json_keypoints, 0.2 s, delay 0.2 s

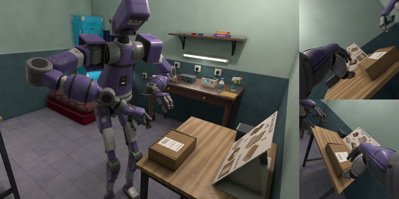R 416 -124 967, 15 21 -97, 55 79 26, 45, tips 15 17 125, 24 76 126, 7 77 126, -10 40 66. L 315 150 950, 70 -6 -71, -71 6 -71, 40, tips 15 -19 124, 23 -74 125, 7 -74 125, -10 -40 66. Base. Camera 1042 -592 1429, -72 59 -38, 62 78 5
{"right": {"points": [398.1, -149.4, 1082.6, 398.0, -149.5, 958.3, 433.5, -98.1, 975.1], "thumb": [15.3, 17.0, 124.6], "index": [23.6, 76.4, 125.8], "middle": [6.7, 77.1, 125.6], "ring": [-9.9, 40.1, 66.2]}, "left": {"points": [230.9, 156.6, 1035.1, 294.2, 151.5, 929.0, 336.6, 148.1, 971.4], "thumb": [15.0, -19.3, 124.3], "index": [23.3, -74.4, 125.2], "middle": [6.8, -74.4, 125.4], "ring": [-10.0, -40.4, 65.8]}, "base": [0.0, 0.0, 0.000]}

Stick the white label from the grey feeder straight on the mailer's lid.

{"done": true}
